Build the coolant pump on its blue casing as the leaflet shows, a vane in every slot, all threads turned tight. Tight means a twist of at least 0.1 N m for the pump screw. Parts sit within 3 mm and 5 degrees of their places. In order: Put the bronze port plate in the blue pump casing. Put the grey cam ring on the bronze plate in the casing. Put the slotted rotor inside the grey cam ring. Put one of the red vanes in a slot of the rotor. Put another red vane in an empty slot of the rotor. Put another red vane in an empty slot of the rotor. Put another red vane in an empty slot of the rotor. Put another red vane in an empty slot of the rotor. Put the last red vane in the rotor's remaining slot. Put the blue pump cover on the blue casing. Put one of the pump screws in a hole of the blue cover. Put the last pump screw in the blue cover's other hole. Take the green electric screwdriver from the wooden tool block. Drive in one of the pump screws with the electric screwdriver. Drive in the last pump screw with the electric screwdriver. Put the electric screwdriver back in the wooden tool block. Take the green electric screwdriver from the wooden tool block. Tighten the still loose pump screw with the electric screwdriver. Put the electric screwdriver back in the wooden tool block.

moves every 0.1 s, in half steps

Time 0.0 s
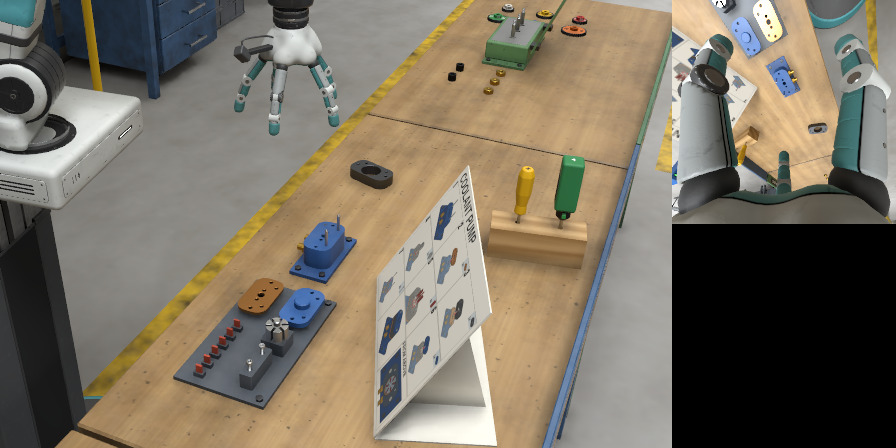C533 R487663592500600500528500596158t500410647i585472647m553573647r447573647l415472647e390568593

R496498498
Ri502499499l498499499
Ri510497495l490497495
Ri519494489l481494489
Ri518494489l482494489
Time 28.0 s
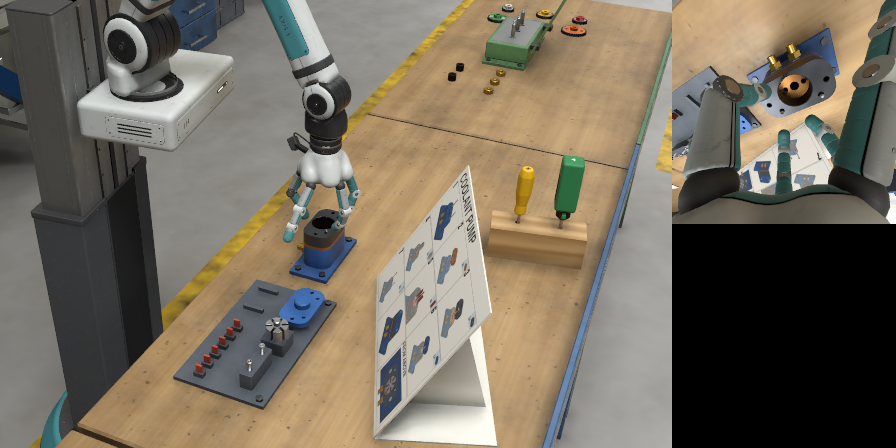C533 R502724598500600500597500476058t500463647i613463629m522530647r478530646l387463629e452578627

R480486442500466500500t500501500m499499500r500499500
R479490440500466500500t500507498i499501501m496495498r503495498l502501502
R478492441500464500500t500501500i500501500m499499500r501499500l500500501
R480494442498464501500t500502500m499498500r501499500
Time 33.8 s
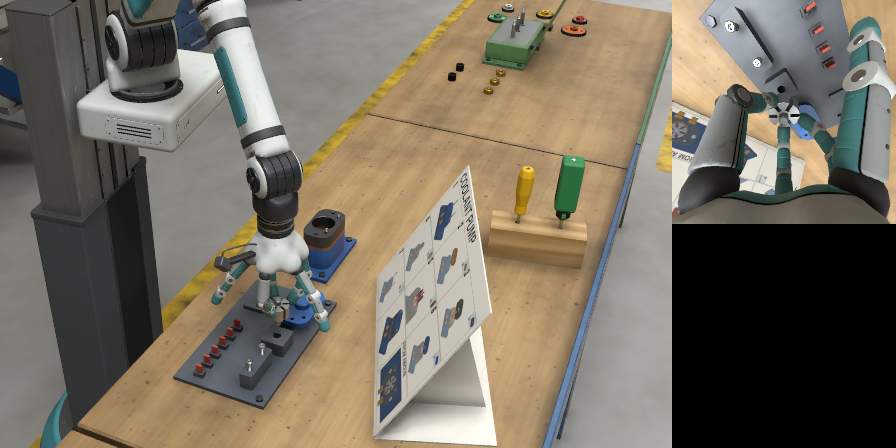C533 R483726537500600500533500594035t500476646i597468641m515521646r484521647l404469641e445591596

R518444567500466500500l505502503
R523456582501464502500l505501503
R524464589501464502500t500515492i497501501
R526472592500464500500l504501502
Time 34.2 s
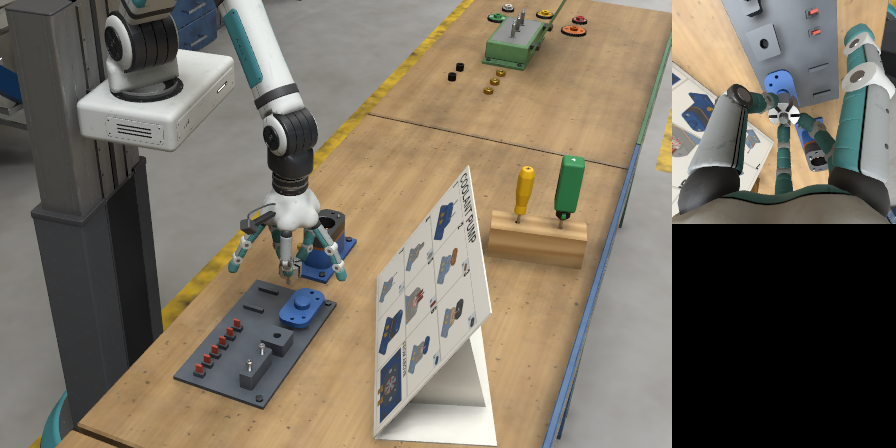C533 R488717555499600499506501600034t500476646i593470644m515521646r484521647l409470644e444582608

R525480593502464499500i497501501m491489493
R525484593502464499500i497501501
R525488593500464500500
R526492595500464500500
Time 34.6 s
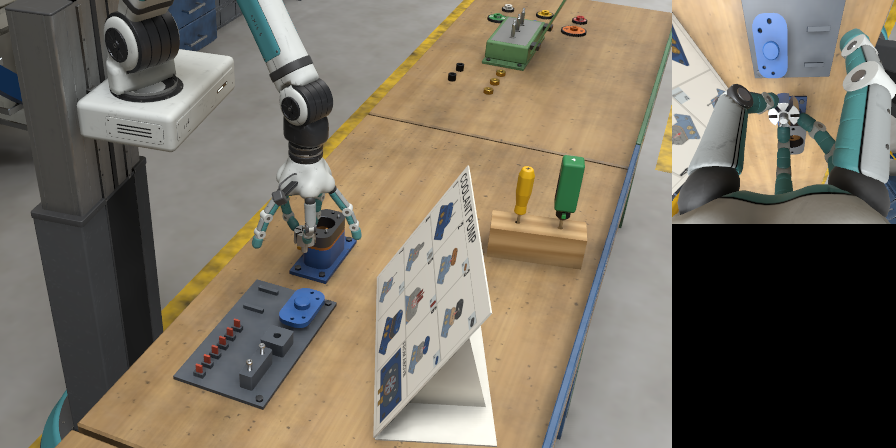C533 R494715575500600499478501598034t500476646i590471645m515521646r484521647l411471645e443577620

R526494595503466501500
R525498593503466501500
R525502593502464499500
R524508584502466499500
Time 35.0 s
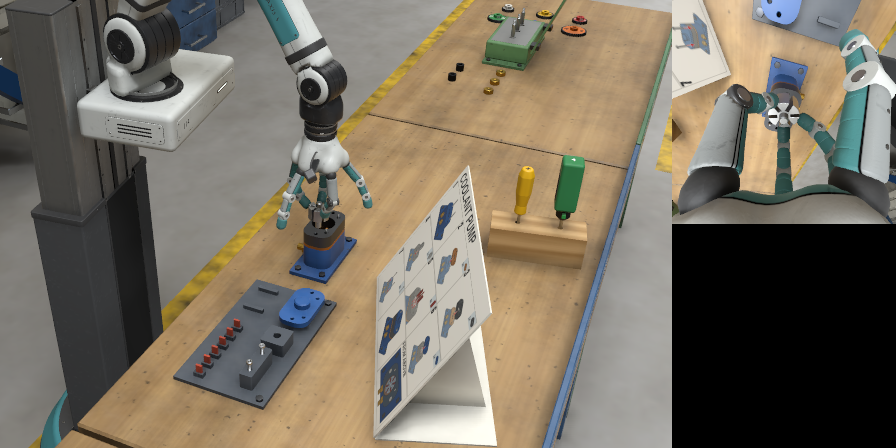C533 R500715596500600499453500588034t500476646i589471645m515521646r484521647l411471645e444574628

R519516573502470499500
R513524551502480499500
R505528523502490499500
R499528503r511487492
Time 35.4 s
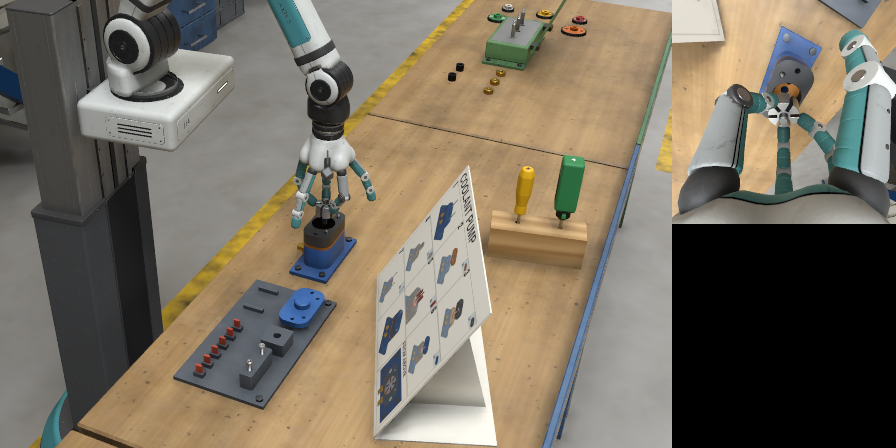C533 R503721605500600500442500581034t500476646i589471645m515521646r484521647l411471645e449576631

R496522498
R496512498
R497504499
hold
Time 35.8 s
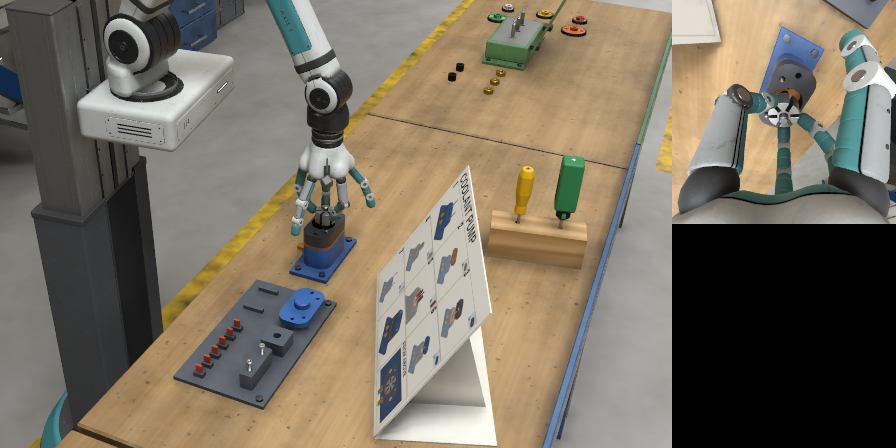C533 R503724605500600500442500581034t500476646i589471645m515521646r484521647l411471645e451577630

hold
hold
hold
hold
R496498498
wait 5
R499496498
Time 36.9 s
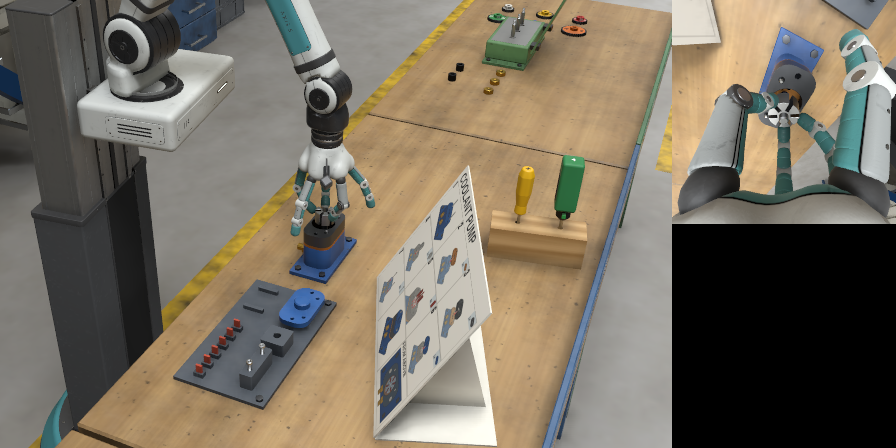C533 R503724605500600500442500581034t500476646i589471645m515521646r484521647l411471645e451577629

hold
hold
hold
R497500499502498499500
R496500498505494497500
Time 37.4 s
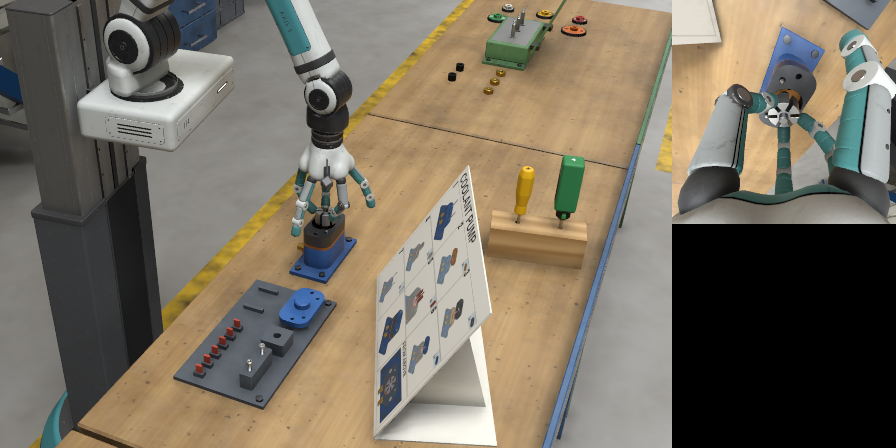C533 R503724605500600501441499581034t500476646i589471645m515521646r484521647l411471645e451577629

R495502496507494496500
R496504498
R497504499
R497506499
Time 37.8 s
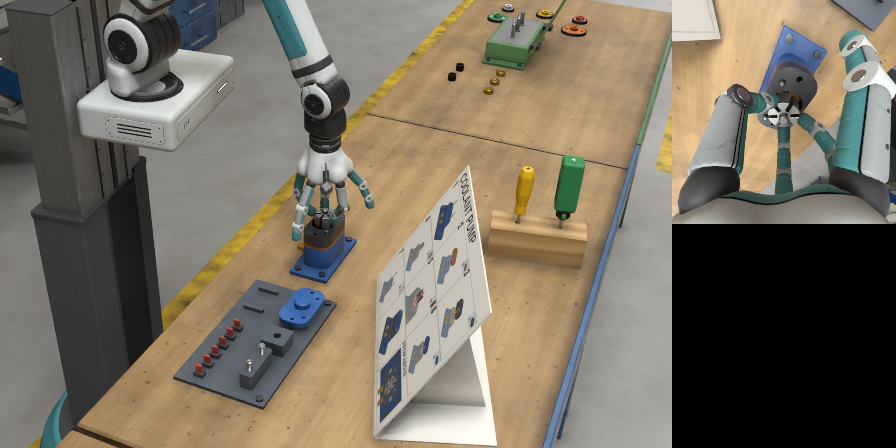C533 R503726604502600504439498579034t500476646i589471645m515521646r484521647l411471645e452578628

R497506499
R497506499
R498506501
R497508499
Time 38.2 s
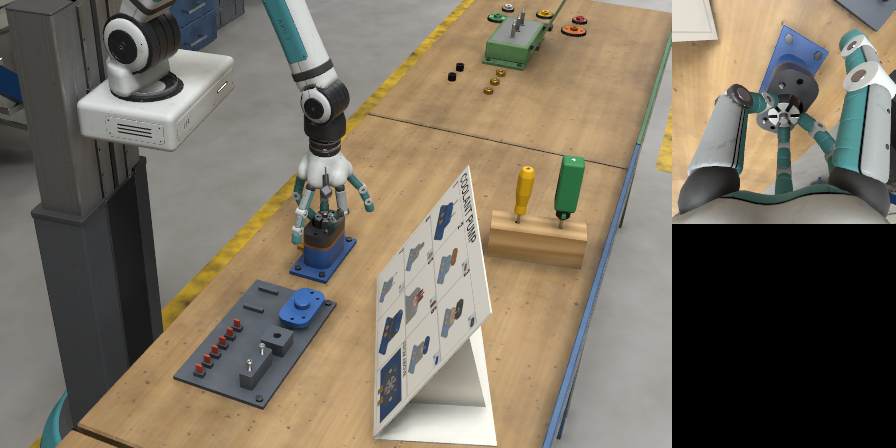C533 R503728604502600504439498579034t500476646i589471645m515521646r484521647l411471645e453579627

R497506499
hold
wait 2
Rt500508497m495494497r506493497
R499496498t500500501m500499500r500499500
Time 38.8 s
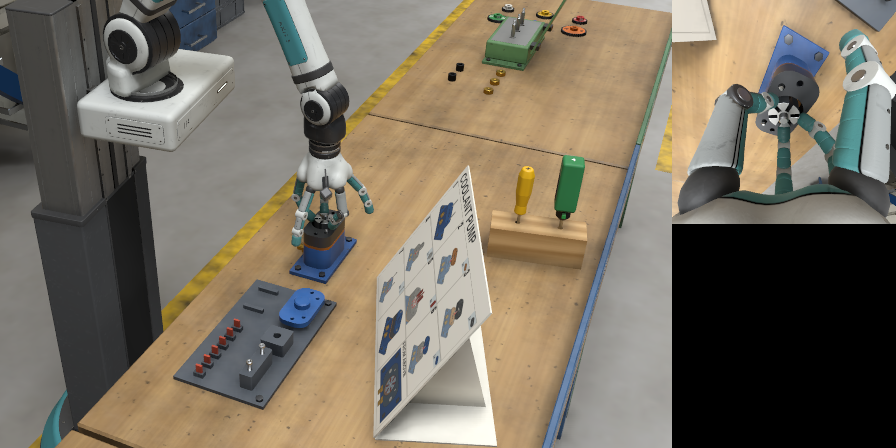C533 R503729604502600504439498579035t500476646i589471645m515521646r484521647l411471645e454579627

Rt500499500m500501500r500501500
hold
Rt500500498m500501499r500500499
Rt500496500i508497496m502503500r498502500l492498496
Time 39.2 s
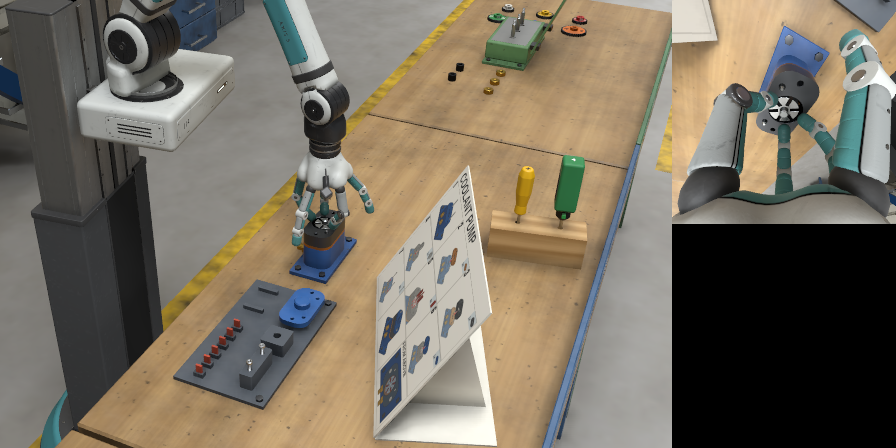C533 R503728604502600504439498579036t500475646i589471645m515522646r484522647l411471645e454579627

Rt500495501i515495491r498503500l487496493
R498496501i516495490m502502501l487496492
R497488499i514495490l487496491
R496478500t500499500i510497492l489496492
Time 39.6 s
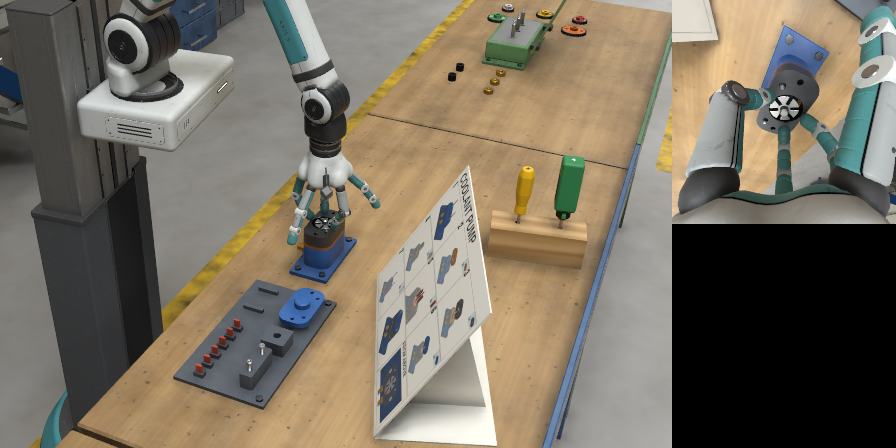C533 R503727604502600504439498579044t500470647i606466635m517525647r482525647l397467637e453579627

R497476499t500499500l491497493
R497480499i504499497
R499488498l498499498
R497494499l497499497
